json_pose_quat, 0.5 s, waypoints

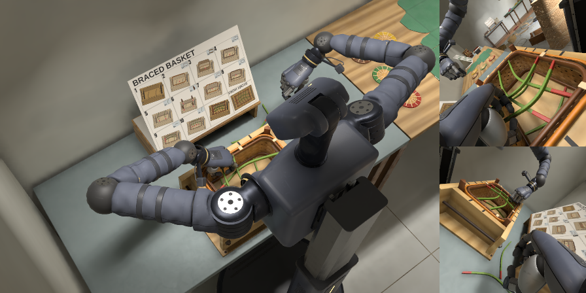R 403 -296 931, 0 15 -99, -4 99 15, 9, tips 17 30 106, 18 64 108, 6 43 74, -10 40 66, -22 39 59. L 316 62 884, -3 -10 -99, 30 95 -10, 4, tips 17 -32 107, 18 -57 108, 6 -45 63, -10 -42 56, -21 -38 54. Base. Camera -335 554 2410, 42 -30 -86, -59 -81 0
{"right": {"position": [0.403, -0.296, 0.931], "rotation": [0.000, 0.019, -0.997, -0.077], "gripper": 0.009, "thumb": [0.017, 0.030, 0.106], "index": [0.018, 0.064, 0.108], "middle": [0.006, 0.043, 0.074], "ring": [-0.010, 0.040, 0.066], "little": [-0.022, 0.039, 0.059]}, "left": {"position": [0.316, 0.062, 0.884], "rotation": [0.006, -0.152, -0.987, 0.050], "gripper": 0.004, "thumb": [0.017, -0.032, 0.107], "index": [0.018, -0.057, 0.108], "middle": [0.006, -0.045, 0.063], "ring": [-0.010, -0.042, 0.056], "little": [-0.021, -0.038, 0.054]}, "base": [0.000, 0.000, 0.000]}

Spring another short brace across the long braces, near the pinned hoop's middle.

{"right": {"position": [0.379, -0.282, 0.837], "rotation": [0.001, 0.210, -0.978, -0.007], "index": [0.018, 0.065, 0.108], "middle": [0.006, 0.044, 0.074], "little": [-0.021, 0.038, 0.057]}, "left": {"position": [0.316, 0.062, 0.919], "rotation": [0.004, -0.157, -0.986, 0.049], "gripper": 0.009, "thumb": [0.018, -0.030, 0.107], "index": [0.018, -0.063, 0.107], "middle": [0.006, -0.044, 0.073], "ring": [-0.010, -0.041, 0.063], "little": [-0.021, -0.038, 0.058]}}
